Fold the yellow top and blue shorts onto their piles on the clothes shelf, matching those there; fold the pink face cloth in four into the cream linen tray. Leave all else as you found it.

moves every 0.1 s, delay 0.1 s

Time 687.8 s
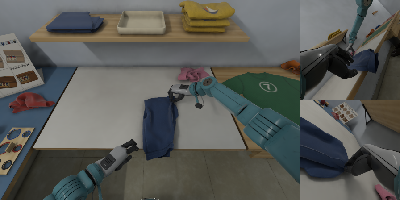C550 R530644373476596514417473548000t514536624i520549625m505550625e577581292 L483636297541579545447561441026t515474624i521433625m504433625e401601210 E500550

hold
hold
hold
hold
R500500500
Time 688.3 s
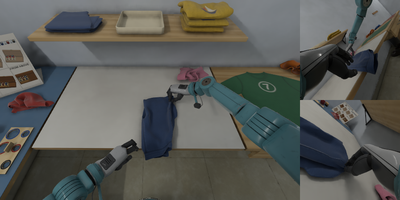C550 R529644373476596514417473548000t514536624i520549625m505550625e576580292 L483636297541579545447561441026t515474624i521433625m504433625e401601210 E500550

hold
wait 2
L500503501501500499500t500503500i500497500m500497500
L500506502t500509500i500491500m500491500
L500509504502501498500t500514500i500486500m500486500
L500510505503501497500t500514500i500487500m500486500
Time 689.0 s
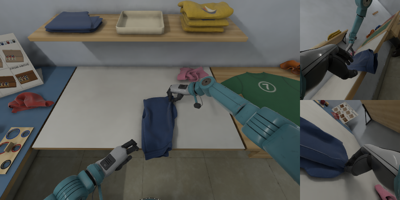C550 R529644373476596514417473548000t514536624i520549625m505550625e576580292 L483637298542578546448562442033t515477624i521429625m504429625e401601211 E500550

L499513505504502497500
L499514506504502497500
L500514507504502496500m500499500
L501514508504501496500
L505513509503501497500
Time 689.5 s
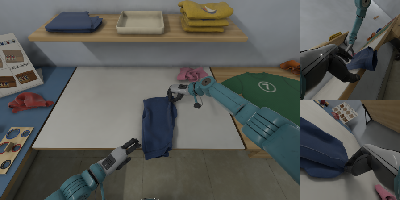C550 R529644373476596514417473548000t514536624i520549625m505550625e576580292 L483643301548572550450569448060t515491624i521416625m504415625e400602217 E500550

L511512508502501498500
L515509508502501498500
L516507507502501498500
L517504507
L516502507
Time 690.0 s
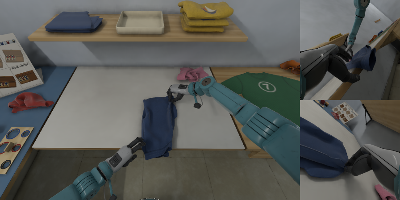C550 R529644373476596514417473548000t514536624i520549625m505550625e576580292 L489649305552567552453574452060t515491624i521416625m504415625e405606224 E500550

L516500505
L515500504
L514500504
L512500503
L509500502
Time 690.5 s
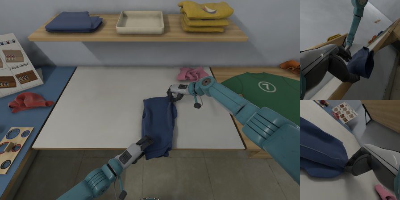C550 R529644373476596514417473548000t514536624i520549625m505550625e576580292 L497649308552567553452574453060t515491624i521416625m504415625e412609226 E500550

L507499501
hold
L501500501
hold
hold
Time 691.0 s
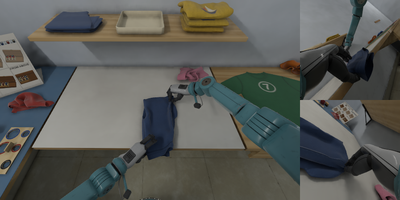C550 R529644373476596514417473548000t514536624i520549625m505550625e576580292 L500649309552567552452574452060t515491624i521416625m504415625e414610227 E500550

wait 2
L500502500t500505500i500494500m500495500
L501504501t500507500i500492500m500493500
L502505502500500499500
L502505502m500497500
L502504501
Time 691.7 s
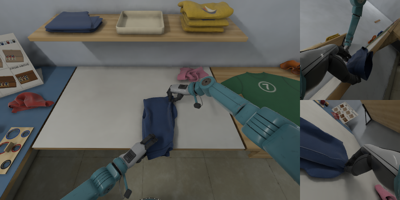C550 R529644373476596514417473548000t514536624i520549625m505550625e576580292 L500650309553567553453574453073t515497624i521409625m504409625e415611227 E500550

L504501501
L506501501
L507501501
L506500501
L505500500
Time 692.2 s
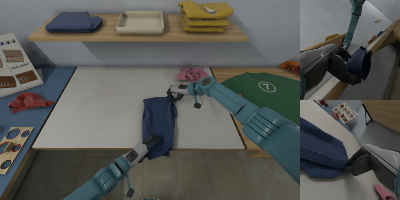C550 R529644373476596514417473548000t514536624i520549625m505550625e576580292 L503652310553567552453574452075t515498624i521408625m504409625e417611228 E500550

L503500500
hold
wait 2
L499499499t500496500i500503500m500503500
L499498499t500494500i500505500m500505500
L499497499t500494500i500505500m500505500
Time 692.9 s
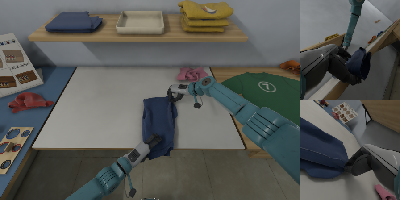C550 R529644373476596514417473548000t514536624i520549625m505550625e576580292 L504651310553567552453574452075t515498624i521409625m504409625e418612228 E500550

L498497499t500494500i500505500m500505500
L498497498t500495500i500505500m500505500
L499497498t500495500i500505500m500505500
L499497498t500495500i500505500m500505500
L498497499t500496500i500505500m500505500
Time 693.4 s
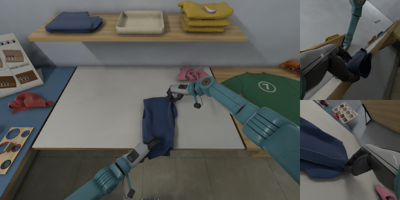C550 R529644373476596514417473548000t514536624i520549625m505550625e576580292 L503650309553567552453574452057t515489624i521417625m504417626e417611227 E500550

L498497499t500496500i500505500m500505500
L499497499t500496500i500505500m500505500
L499497499t500496500i500505500m500505500
L498497499t500496500i500505500m500505500
L498497498t500496500i500505500m500505500
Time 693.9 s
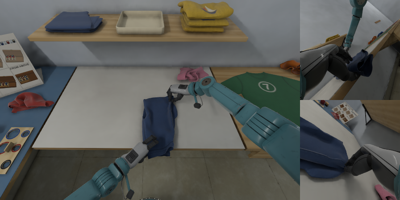C550 R529644373476596514417473548000t514536624i520549625m505550625e576580292 L503648308553567552453574452045t515484624i521424625m504424626e416611226 E500550

L499497498t500496500i500505500m500505500
L499497498t500496500i500505500m500505500
L498497499t500496500i500505500m500506500
L498497499t500496500i500505500m500506500
L499497499t500496500i500505500m500506500
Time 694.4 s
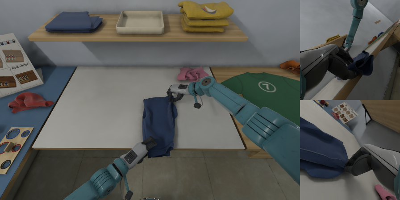C550 R529644373476596514417473548000t514536624i520549625m505550625e576580292 L502647307553567552453574452030t515478624i521433625m504433626e415610225 E500550

L499498500t500495500i500505500m500506500
L499500501t500495500i500505500m500506500
L499501502t500495500i500505500m500506500
L499501502t500495500i500505500m500506500
L498500502t500495500i500506500m500506500
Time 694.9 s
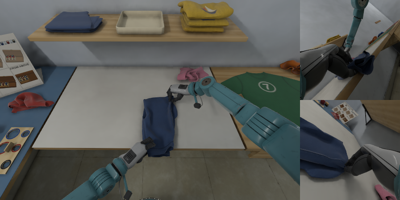C550 R529644373476596514417473548000t514536624i520549625m505550625e576580292 L501646308553567552453574452015t515472624i521441626m504443626e414610225 E500550

L498500502t500495500i500506500m500506499
L498500502t500494500i500506500m500506499
Lt500494500i500506499m500506499
Lt499493499i500507498
Lt500492498m500503498
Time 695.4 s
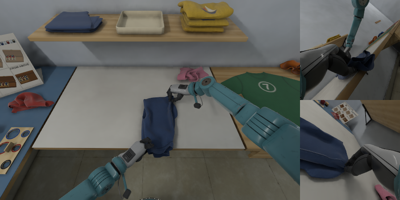C550 R529644373476596514417473548000t514536624i520549625m505550625e576580292 L500646309553567552453574452003t516467625i521448626m504450626e413610226 E500550

Lt501482494i498512495m501507496
Lt502473489i497518492m501510494
Lt503470488i497520491m501511494
hold
Lm500512494
L500500501t502469487
hold
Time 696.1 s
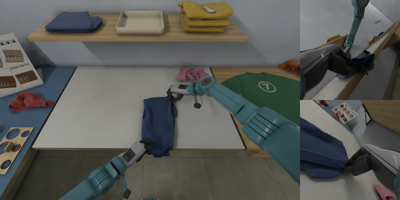C550 R529644373476596514417473548000t514536624i520549625m505550625e576580292 L500646309553567552453574452001t516466625i522451625m507450626e413610226 E500550

hold
hold
R502500500t502519493i500489495m500496497 L500500500501500500500
R504501500t502508497i501500499m499504499
R506502500t501495499i500511500m499513500
R507502500t500490500i499513499m500514500
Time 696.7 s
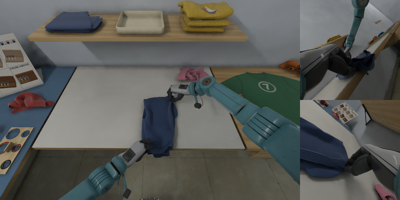C550 R530644373476596514417473548000t515537624i521550625m504551625e576580292 L500646309553566553453575453001t517466625i523451625m508450627e414610226 E500550

R508501500t500488501i500516500m500512501
R510500500t500494501i500510501
R513500500i500504500
R515500500
R514500500i500499500
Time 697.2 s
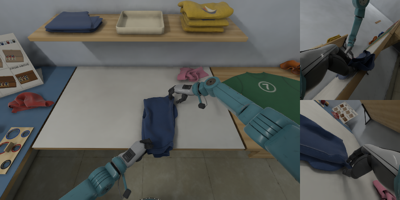C550 R534645373476596514417473548025t515527625i521567625m504567625e578580292 L500646309553566553453575453001t517466625i523451625m508450627e414610226 E500550

R512500501
R509500501
R507499500
R505496499
R504494498
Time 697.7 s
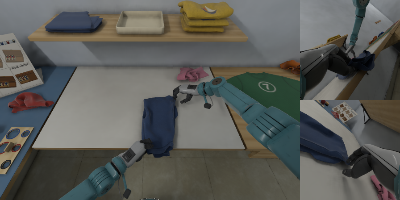C550 R540645373476596514417473548024t515527625i521566625m504567625e579580292 L500646309553566553453575453001t517466625i523451625m508450627e414610226 E500550

R504491497
R503489497
R502487496
R501487496
R501488496
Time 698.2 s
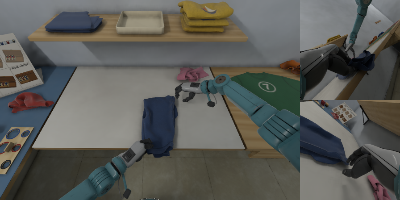C550 R542640372477596514417473548024t515527625i521566625m504567625e586580289 L500646309553566553453575453001t517466625i523451625m508450627e413610226 E500550

R501490497
R501492497
R500493498
hold
hold
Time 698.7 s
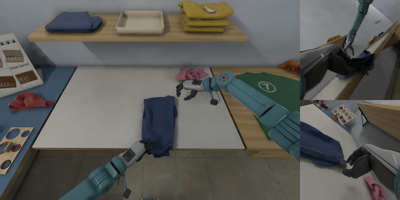C550 R542635370477596514417473548024t515527625i521566625m504567625e591579287 L500646309553566553453575453001t517466625i523451625m508450627e413610226 E500550

R500500500
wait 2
R501498496t500495500i500506500m500505500
R501496491501501501500t500489500i500511500m500511500
R502495486501502502500t500485500i500516500m500515500e522500486
R502495482501503502500t500483500i500517500m500517500e524499484 L500500499
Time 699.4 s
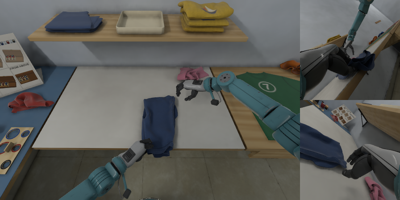C550 R543633368476596515417472549034t515522625i521572625m504572625e594579286 L500646309553566553453575453001t517466625i523451625m508450627e414610226 E500550

R502493479501504502500t500487500i500512500m500512500
R502492476502504503500 L499500499
R502492472502504503500
R502493469502505504500i500501500 L499500499
R501494467502505504500
